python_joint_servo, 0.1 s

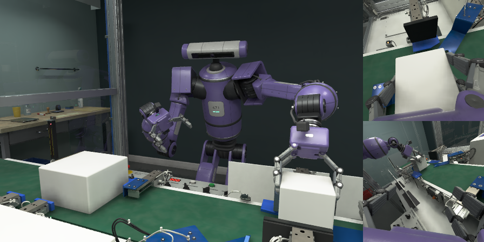R joints 38 12 10 127 -119 82 2, 548 -23 1057, 49 82 -31, 65 -58 -50, 128. L joints 83 73 -54 64 -101 50 12, 818 443 1015, 63 0 -78, 0 -100 0, 115. Torso joints 456. Camera 1497 409 1299, -90 -39 -17, -40 92 -1
right.servo_j([0.660, 0.216, 0.181, 2.224, -2.071, 1.426, 0.036])
right.gripper.move(0.128)
left.servo_j([1.443, 1.269, -0.944, 1.114, -1.771, 0.879, 0.217])
left.gripper.move(0.115)
torso.move(0.456)

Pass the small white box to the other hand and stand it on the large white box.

right.servo_j([0.659, 0.216, 0.182, 2.224, -2.070, 1.425, 0.035])
left.servo_j([1.512, 1.283, -0.933, 1.119, -1.766, 0.960, 0.220])
left.gripper.move(0.100)
